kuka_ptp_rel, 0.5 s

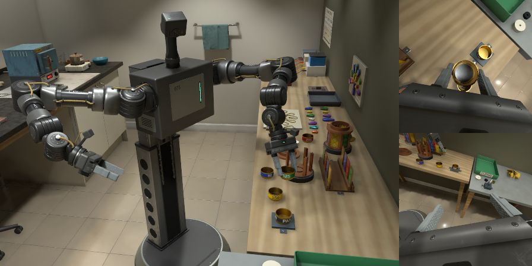R joints 69 129 -83 124 -15 36 -131, 312 -523 1105, 73 51 -46, 68 -62 39, 110. L joints 100 7 -103 86 -60 -14 -38, 641 -12 993, 47 -24 -85, -45 -89 0, 55. Torso joints 734. Base. Camera 1164 -1028 1673, -63 66 -42, 74 67 -5

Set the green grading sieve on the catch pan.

R: PTP_REL {A1 0.00, A2 0.06, A3 0.06, A4 0.14, A5 -0.01, A6 -0.09, A7 0.04}
L: PTP_REL {A1 -6.60, A2 -12.89, A3 -3.25, A4 -20.90, A5 6.99, A6 3.66, A7 -10.55}
L: GRIP(46.0)
